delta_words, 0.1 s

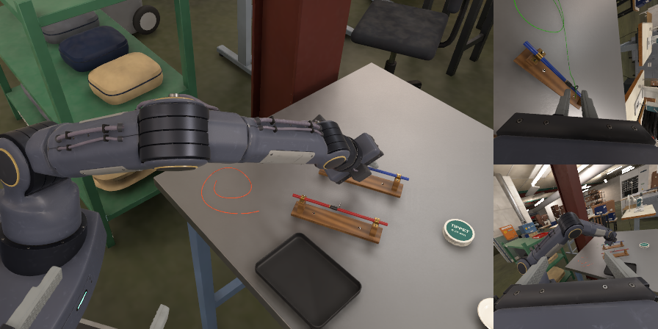R -145 437 233, 25 9 97, 95 20 -26, 110. L 269 716 701, 55 71 44, 74 -66 14, 20. Camera 1595, 0 71 70, 100 0 0

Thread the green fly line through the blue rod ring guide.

R tipaway 0 L right 0 tipaway 0 close 20
